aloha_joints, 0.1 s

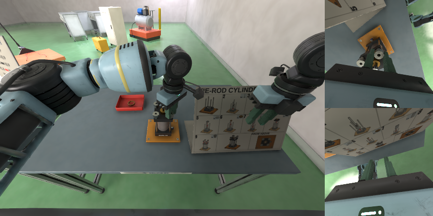R joints 124 65 -80 120 101 -102 -119, 417 -309 220, 0 0 -100, -9 -100 -1, 30. L joints 121 6 -87 84 95 -94 124, 488 -33 176, 0 0 -100, -72 69 0, 25. Torso joints 414. Base. Head 0 45. Camera 191 1 503, 71 0 -71, 0 -100 0
[2.119, 0.111, -1.522, 1.463, 1.657, -1.643, 2.166, 0.23, 2.157, 1.138, -1.398, 2.092, 1.769, -1.789, -2.073, 0.27, 0.414, 0.000, 0.000, 0.000, 0.005, 0.786]

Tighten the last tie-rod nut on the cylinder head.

[2.116, 0.113, -1.518, 1.466, 1.653, -1.644, 1.668, 0.16, 2.157, 1.139, -1.398, 2.092, 1.768, -1.789, -2.073, 0.27, 0.414, 0.000, 0.000, 0.000, 0.005, 0.786]
